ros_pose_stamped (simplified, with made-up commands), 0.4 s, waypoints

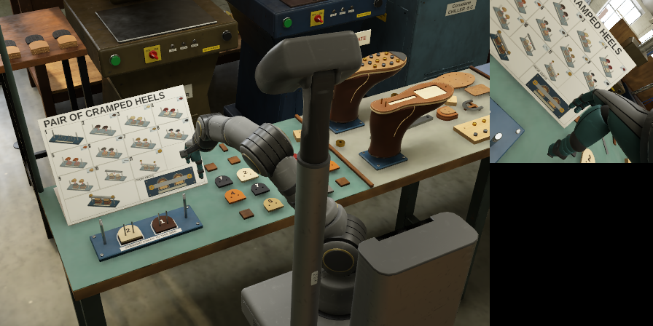R 582 132 127, 0 0 -100, 100 1 0, 68, tips 13 -1 105, 18 80 106, 3 80 105. Base. Camera -726 586 1133, 74 -34 -59, -43 -90 -2
pose: {position: {x: 0.5817, y: 0.1322, z: 0.1275}, orientation: {x: -0.703, y: -0.711, z: -0.001, w: 0.000}}
gripper: {position: 0.0685}
thumb: {thumb_x: 0.0127, thumb_y: -0.0012, thumb_z: 0.1046}
index: {index_x: 0.0179, index_y: 0.0796, index_z: 0.1057}
middle: {middle_x: 0.0029, middle_y: 0.0801, middle_z: 0.1051}
base: {forward: 0.0000, left: 0.0000, turn_left: 0.000}

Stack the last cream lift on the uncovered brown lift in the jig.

pose: {position: {x: 0.6139, y: 0.0080, z: 0.1097}, orientation: {x: -0.703, y: -0.711, z: 0.000, w: 0.000}}
gripper: {position: 0.0689}
thumb: {thumb_x: 0.0130, thumb_y: -0.0015, thumb_z: 0.1046}
index: {index_x: 0.0180, index_y: 0.0801, index_z: 0.1057}
middle: {middle_x: 0.0030, middle_y: 0.0803, middle_z: 0.1051}
base: {forward: 0.0000, left: -0.0001, turn_left: 0.000}
